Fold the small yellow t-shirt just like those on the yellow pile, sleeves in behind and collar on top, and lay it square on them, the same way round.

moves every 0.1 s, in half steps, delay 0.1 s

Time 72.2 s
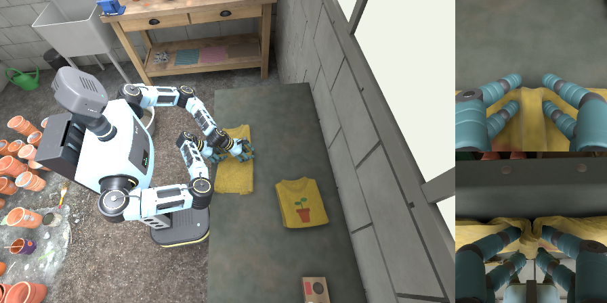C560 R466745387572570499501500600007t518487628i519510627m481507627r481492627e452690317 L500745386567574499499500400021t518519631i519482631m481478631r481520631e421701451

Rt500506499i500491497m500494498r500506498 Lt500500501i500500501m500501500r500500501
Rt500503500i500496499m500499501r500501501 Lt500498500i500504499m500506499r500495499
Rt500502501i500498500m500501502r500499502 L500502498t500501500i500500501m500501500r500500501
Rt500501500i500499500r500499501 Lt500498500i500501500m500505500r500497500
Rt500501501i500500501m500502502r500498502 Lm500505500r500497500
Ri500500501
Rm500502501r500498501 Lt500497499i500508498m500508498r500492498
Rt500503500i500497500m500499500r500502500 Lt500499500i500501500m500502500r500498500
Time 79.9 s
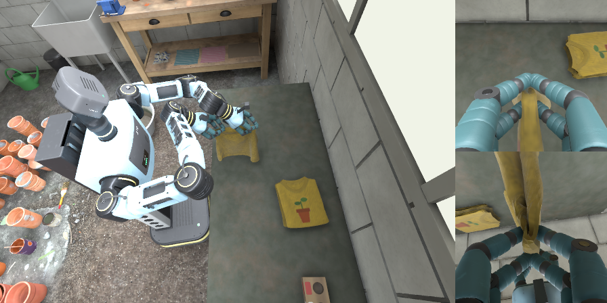C560 R470689386572569508502486599003t518490630i519509630m481504628r481495628e458646311 L504689387567574499498500400000t518504631i519495632m481490630r481508630e434682447

hold
hold
hold
hold
hold
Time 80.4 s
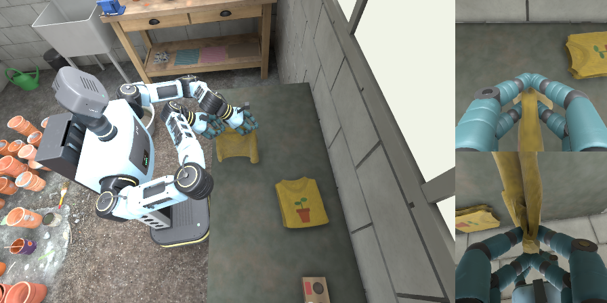C560 R470689386572569508502486599003t518490630i519509630m481504628r481495628e458646311 L504689387567574499498500400000t518504631i519495632m481490630r481508630e434682447

hold
hold
hold
hold
hold
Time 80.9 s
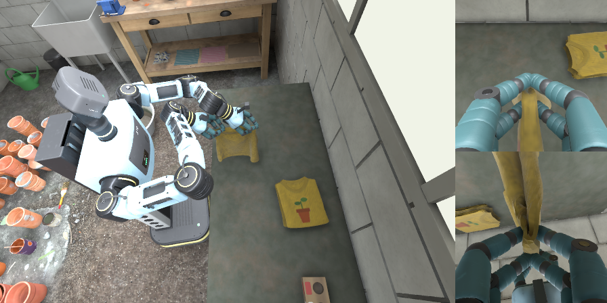C560 R470689386572569508502486599003t518490630i519509630m481504628r481495628e458646311 L504689387567574499498500400000t518504631i519495632m481490630r481508630e434682447

hold
hold
hold
hold
hold
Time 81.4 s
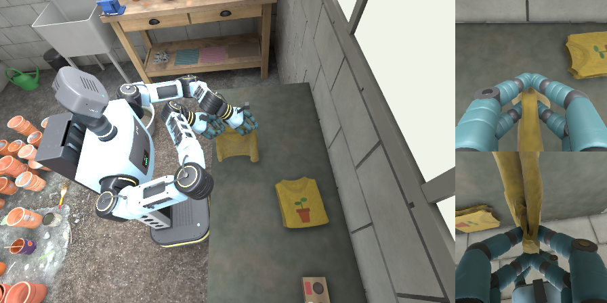C560 R470689386572569508502486599003t518490630i519509630m481504628r481495628e458646311 L504689387567574499498500400000t518504631i519495632m481490630r481508630e434682447

hold
hold
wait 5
R500498498502498498500 L500498498
R502498498 L502498498
R508498497 L508498499500498500500
